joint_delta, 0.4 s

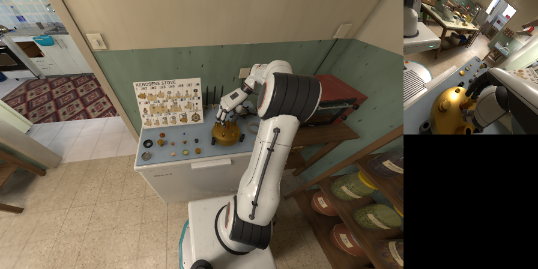R joints 22 27 87 -4 107 -163, 559 -91 145, 0 0 -100, -18 98 0, 36, tips 21 38 177, 34 96 178, 9 95 178, -14 57 94, -30 55 85. Torso joints 495. Base. Head -8 50. Camera 18 145 708, 64 -9 -77, -14 -99 0

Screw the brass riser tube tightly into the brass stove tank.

R501495508512485514483t500508500i500488500m500491500r500501499l500500500 B500500500
